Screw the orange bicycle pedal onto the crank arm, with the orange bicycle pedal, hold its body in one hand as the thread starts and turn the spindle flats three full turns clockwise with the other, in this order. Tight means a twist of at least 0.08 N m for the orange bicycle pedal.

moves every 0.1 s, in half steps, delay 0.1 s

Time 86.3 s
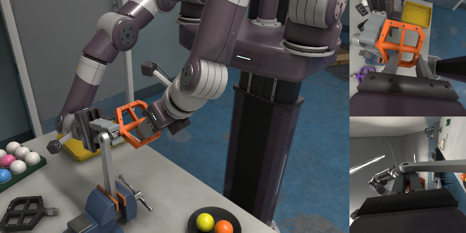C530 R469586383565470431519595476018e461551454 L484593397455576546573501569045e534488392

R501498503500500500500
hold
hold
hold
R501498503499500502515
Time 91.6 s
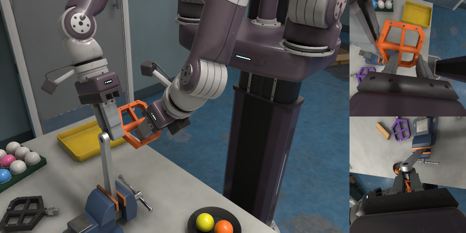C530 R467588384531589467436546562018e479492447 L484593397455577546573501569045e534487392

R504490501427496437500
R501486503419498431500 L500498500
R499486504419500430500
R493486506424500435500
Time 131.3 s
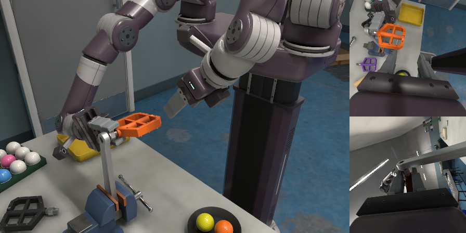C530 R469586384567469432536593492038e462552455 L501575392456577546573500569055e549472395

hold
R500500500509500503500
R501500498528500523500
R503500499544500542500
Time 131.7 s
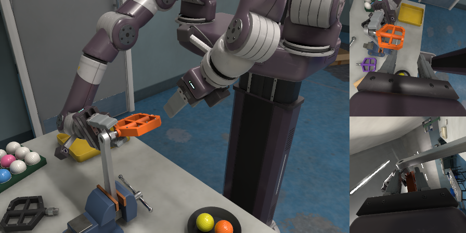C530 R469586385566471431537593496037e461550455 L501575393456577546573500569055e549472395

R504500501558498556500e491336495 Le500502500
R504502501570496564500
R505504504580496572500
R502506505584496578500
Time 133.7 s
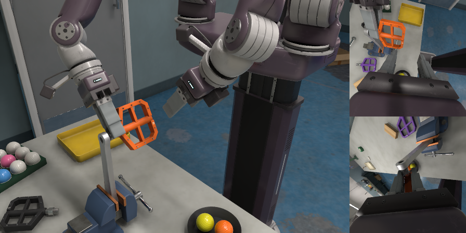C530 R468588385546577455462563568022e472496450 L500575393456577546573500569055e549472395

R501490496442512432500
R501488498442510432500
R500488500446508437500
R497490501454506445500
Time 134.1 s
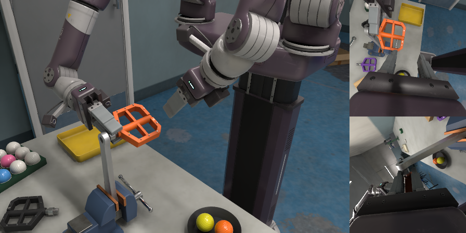C530 R469587385569520431501596529023e459522454 L501575393456577546573500569055e550472395

R497490501461506449500
R497492503471506457500
R497494503486506474500
hold
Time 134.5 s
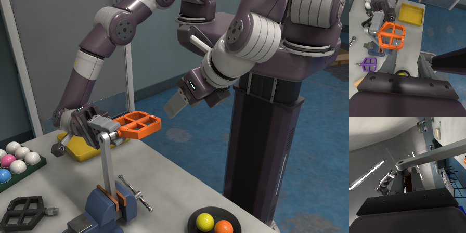C530 R469586385569473433533594496023e461550455 L501575392456577546573500569055e550472395

hold
hold
R498496506508502490515
hold
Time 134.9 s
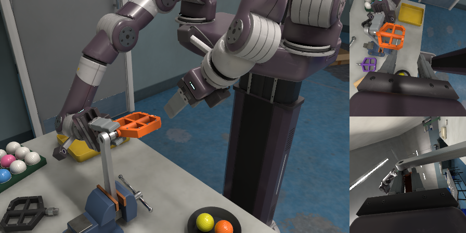C530 R469586384567470433535593492022e461552455 L501575392456577546573500569055e550472395

R501498503507502494500
R501500498517502511500
R501502496538500531500
R503502497555498548500
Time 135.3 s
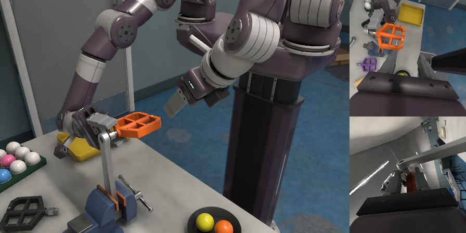C530 R469586385567475430534594499037e460547455 L501575393456577546573500569055e549472395

R506504502565498560500
R505504504574496570500
R504506506582496577500
R502506507582496577500
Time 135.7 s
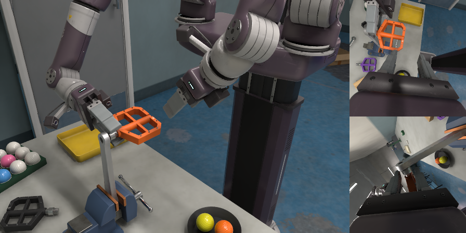C530 R469588385564535432495591542037e461513454 L501575393456577546573500569055e549472395

R497502508577496573500
R492498504569498566500
R493498502558498558500
R493498502537498539500
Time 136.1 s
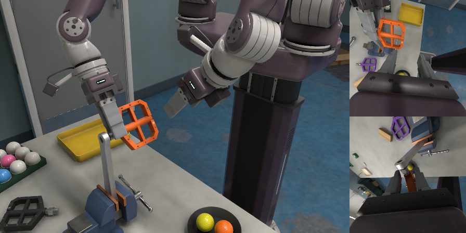C530 R469588386531590469458542580037e478492448 L501575393456577546573500569055e549472395

R496496500515500518463
R499498502504500506500
hold
hold
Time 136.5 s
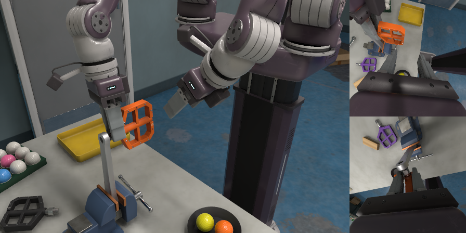C530 R468588385515598485451521585025e484491444 L501575392456577546573500569055e549472395

hold
R502498501488506487500
R503498499471508470500
R504496500460510458500
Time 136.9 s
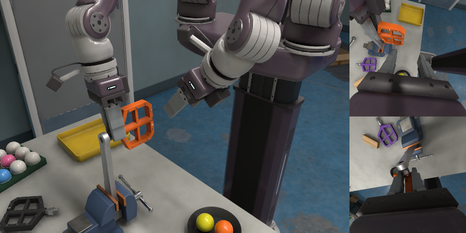C530 R468588385519596481449526582024e483491445 L501575393456577546573500569055e549472395

R504496500456512452500
R504494500450512445500
R503492499446512437500
R503492499441512433500
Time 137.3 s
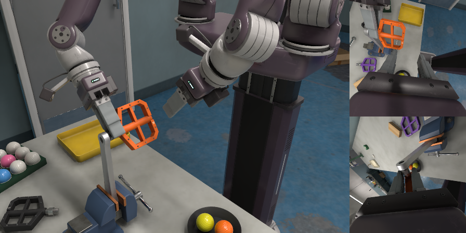C530 R469588385550571450465569564024e470498451 L501575393456577546573500569055e549472395

R503490499442510432500
R500490500445508435500
R499492502452508440500
R499492504458506446500
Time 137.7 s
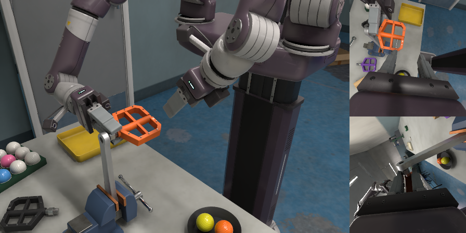C530 R469587384570512430506597523024e459526454 L501575393456577546573500569055e550472395

R499494504466504453500
R498496506481504465500
R498498506496502482515
R498498506506502489514
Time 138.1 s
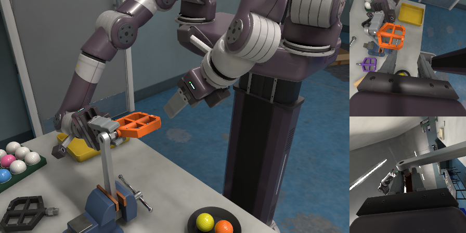C530 R469586384567470432534594493024e461551455 L501575392456577546573500569055e550472395

hold
hold
hold
R503500497517500513500
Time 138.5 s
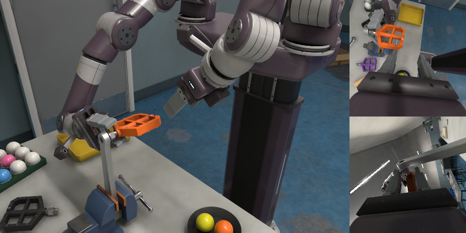C530 R468586385566469431538592494038e461551455 L501575393456577546573500569055e549472395

R503500497537500533500
R503500499554498550500
R503502503565496560500
R505504504574496570500
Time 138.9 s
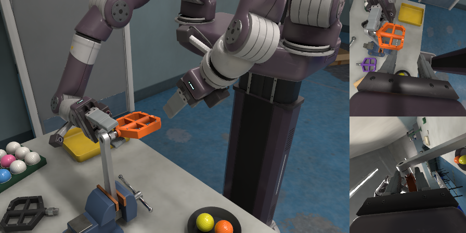C530 R469587384568500427518597517038e459532455 L501575392456577546573500569055e549472395

R504506506580496577500
R502504507582496577500
R497502508577496573500
R494498504567496566500
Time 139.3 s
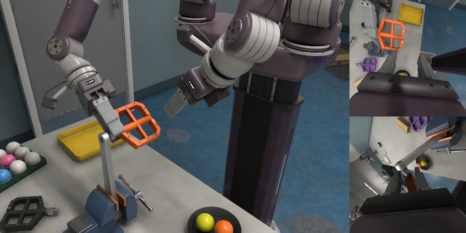C530 R469589385550570449471569567038e470498452 L501575393456577546573500569055e549472395

R493498502558498558500
R494498500539500540500
R496496500516500519462
hold
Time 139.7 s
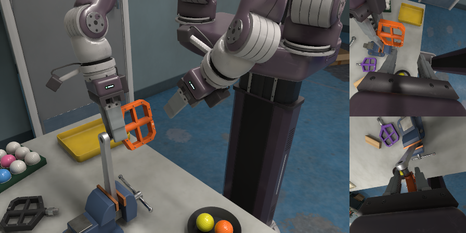C530 R468588385516597483453523585038e483491444 L501575392456577546573500569055e549472395

hold
hold
R502498501498506499500
R503498499488506487500
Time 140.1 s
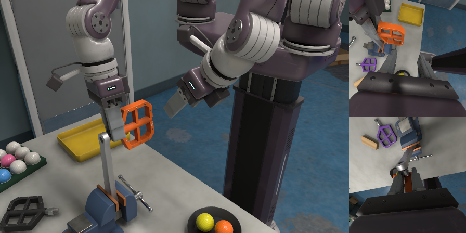C530 R468588386514598485449520584023e484491444 L501575393456577546573500569055e549472395

R504496500471508470500
R505496498458510459500
R505494498456512452500
R505494498451512443500
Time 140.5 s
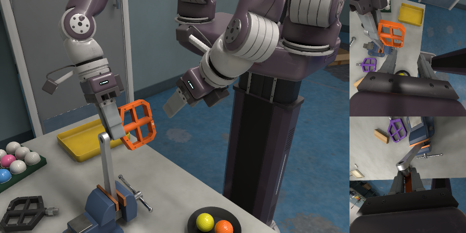C530 R468588385533588466454546576022e477492448 L500575393456577546573500569055e549472395

R505492498445510437500
R505490498441510433500
R503490499442508432500
R502490501445508435500
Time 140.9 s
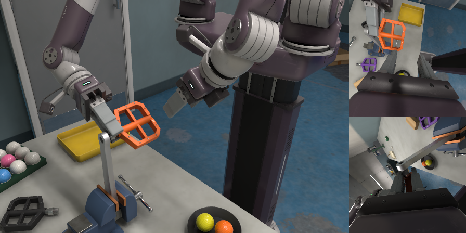C530 R469588385563544436484588545022e463510454 L501575393456577546573500569055e550472395

R499490502452506440500
R499492502458506446500
R499492504465504451500
R499494504479504464500
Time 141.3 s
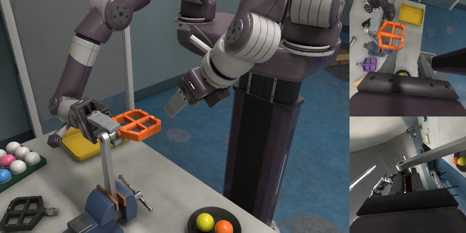C530 R469587384570486430524597504022e459542455 L501575392456577546573500569055e550472395

hold
hold
R498496506507502492515
hold
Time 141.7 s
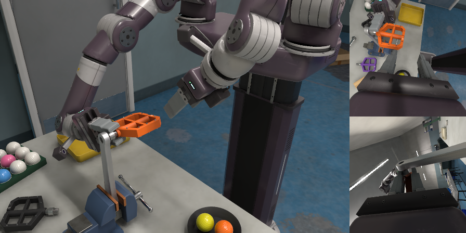C530 R469586384567469432535593492022e462552455 L501575392456577546573500569055e550472395

hold
R502500501520500510500
R503502497538500531500
R503502497555498548500
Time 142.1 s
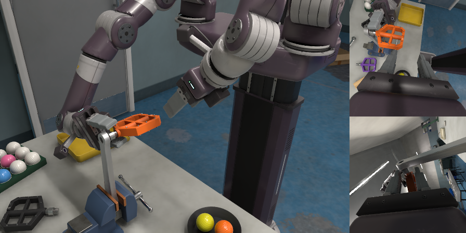C530 R468586385566475430534594499038e460548455 L501575393456577546573500569055e549472395

R504504500567498561500
R505504504576496571500
R504506508583494576500
R500504506582496577500
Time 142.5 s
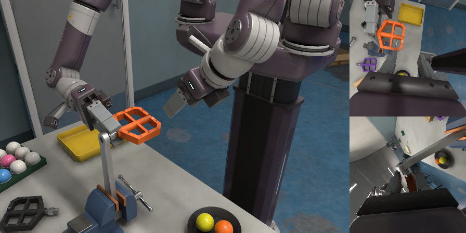C530 R469588384564536432495590543037e462514454 L501575393456577546573500569055e549472395

R497502508577496573500
R496500505567496566500
R493498502556498557500
R493496502537500539500
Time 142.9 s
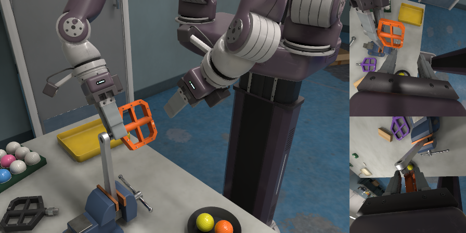C530 R469589386531590469458542580037e478492448 L501575393456577546573500569055e549472395

R496496500516500519463
hold
R499498502
hold
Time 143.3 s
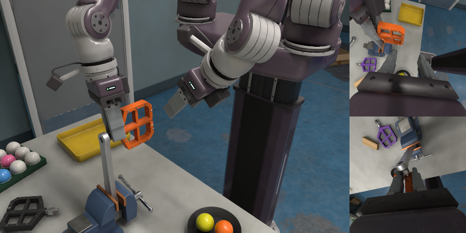C530 R468588385515598485451520585025e484491444 L501575393456577546573500569055e549472395

hold
R502498501487506489500
R503498499470508472500
R505496498460510459500
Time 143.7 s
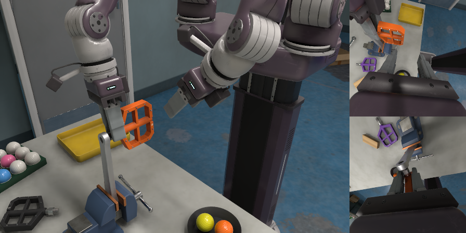C530 R468588385519597482449526582024e483491445 L501575393456577546573500569055e549472395

R505496498456512452500
R505496498451512443500
R503494497445512437500
R503492497441510433500
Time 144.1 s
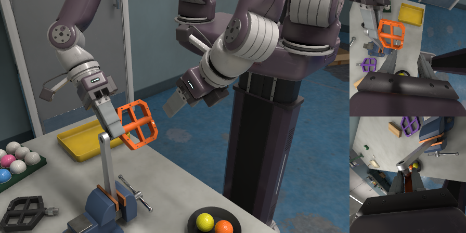C530 R469588385550571450466569564024e470498451 L500575393456577546573500569055e549472395

R501492498441510433500
R501492498445510435500
R500492500452508440500
R497494501460506447500
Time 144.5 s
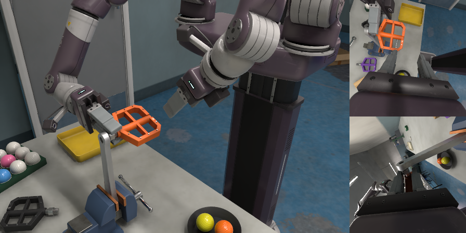C530 R469587384570512430506597522024e459527454 L501575393456577546573500569055e550472395

R497494501466506453500
R499496504480504467500
R499498504496504482514
R499498504506502489513
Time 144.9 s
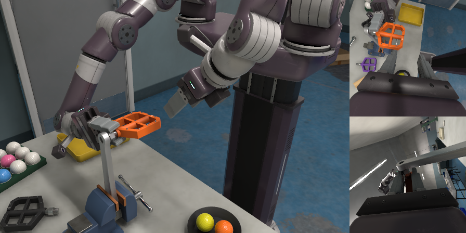C530 R469586384568470433534594493024e461552455 L501575392456577546573500569055e550472395

hold
hold
hold
R501500498517502513500
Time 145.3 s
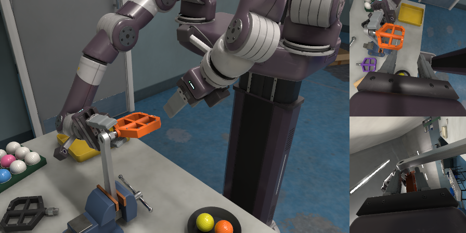C530 R469586385566469432538592495037e461552455 L501575393456577546573500569055e549472395

R501500498535500532500
R504500500552498549500e481346495 Le500502500
R504502501565498560500
R505504504576496571500
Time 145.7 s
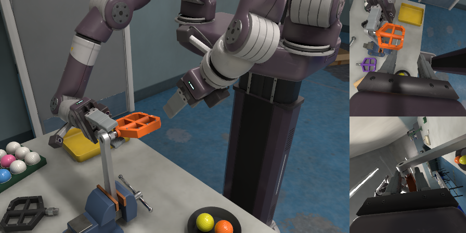C530 R468587384568499427519597517037e458533454 L501575393456577546573500569055e550472395

R504506506582494577500
R502504507582496577500
R498502506577496573500
R494498504567498566500
